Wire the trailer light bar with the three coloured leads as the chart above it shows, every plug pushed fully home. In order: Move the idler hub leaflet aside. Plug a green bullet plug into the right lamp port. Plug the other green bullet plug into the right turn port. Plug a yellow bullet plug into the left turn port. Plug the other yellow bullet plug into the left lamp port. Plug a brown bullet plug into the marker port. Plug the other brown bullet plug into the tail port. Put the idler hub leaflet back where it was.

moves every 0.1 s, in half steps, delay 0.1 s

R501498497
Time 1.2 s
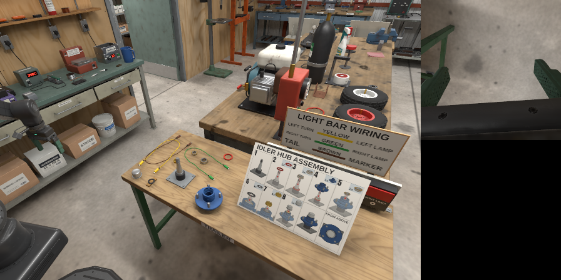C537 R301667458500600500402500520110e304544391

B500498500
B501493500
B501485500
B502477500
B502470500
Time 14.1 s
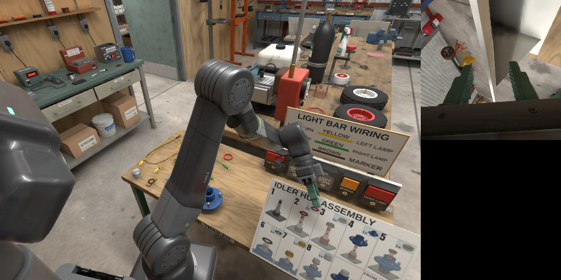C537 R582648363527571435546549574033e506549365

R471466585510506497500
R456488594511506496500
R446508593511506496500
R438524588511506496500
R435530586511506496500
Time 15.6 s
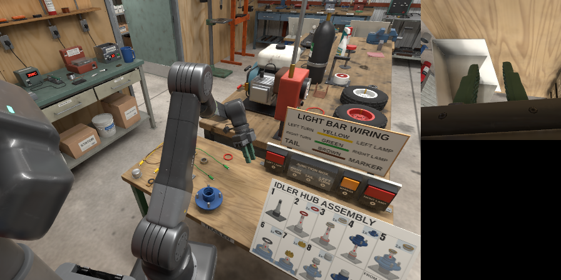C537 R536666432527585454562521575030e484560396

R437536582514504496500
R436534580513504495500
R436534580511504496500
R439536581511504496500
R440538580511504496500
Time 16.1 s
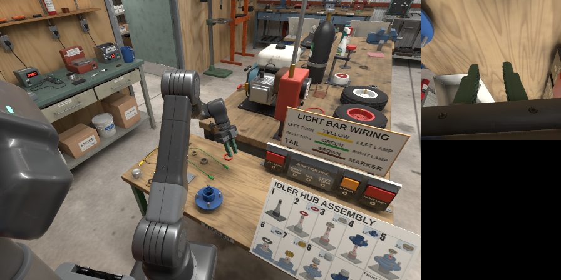C537 R519676454529588462566510574030e476569408

R441538577511504496500
R444542571511504496500
R453548561511504496500
R476550533508504498500
R500546504504502500500
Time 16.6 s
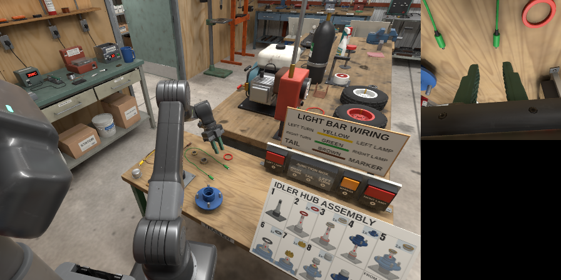C537 R506687471532589468569501572030e469579417

R508528493
R504508495502500499500
hold
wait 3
R502500496
hold
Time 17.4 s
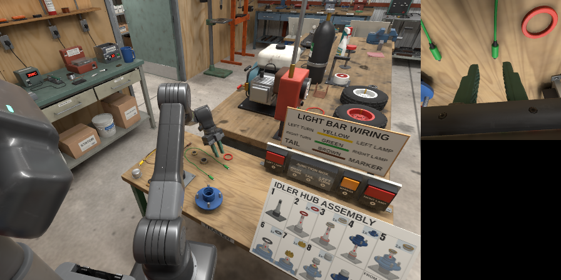C537 R507692471532590469570500572030e469583419

hold
R502498499
hold
R501498497
R506510494500502500494
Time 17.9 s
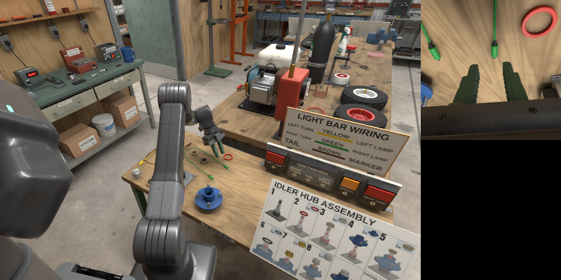C537 R507692471532590469570500572030e469583419

R517534490500506500500
R526556485500508500500
R531566482500508500500
R527562479500506500500
R519548482
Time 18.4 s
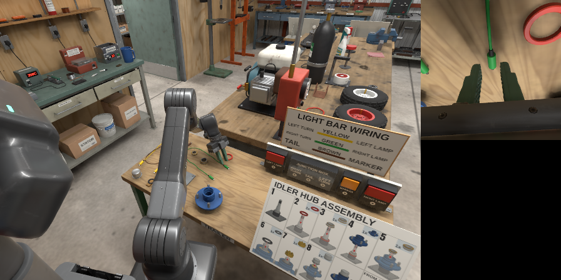C537 R514706467530590467574500567024e474591423

R509526488
R503510493
hold
hold
R500498500502500499476
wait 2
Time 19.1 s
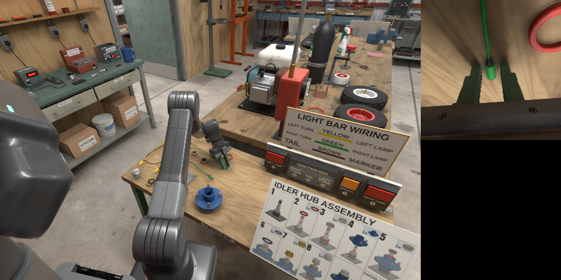C537 R515710466530590467574499567024e475592424

hold
hold
hold
hold
hold
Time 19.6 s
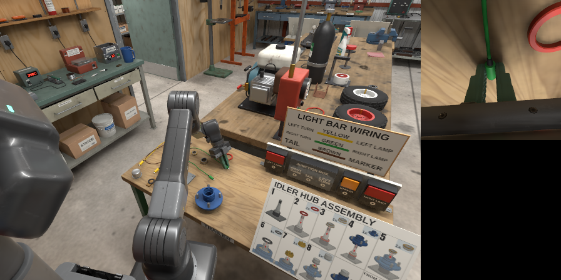C537 R515710466530590468574499567011e475592424

R499472498
R497442499500498500500
R491414501501494502500
R484400500498490501500
R474392504498488501500
R468394505498486501500
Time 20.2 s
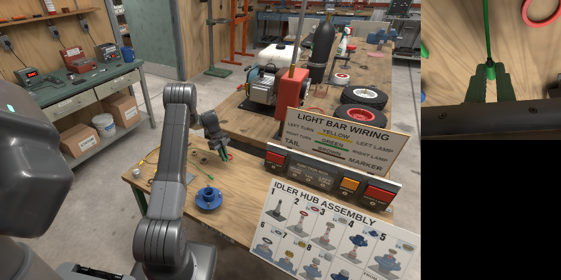C537 R513694466531590469571500570011e473581418

R462398506500484500500
R457400507500482500500
R457398507498482501500
R460398503498482501500
R465396500500480500500
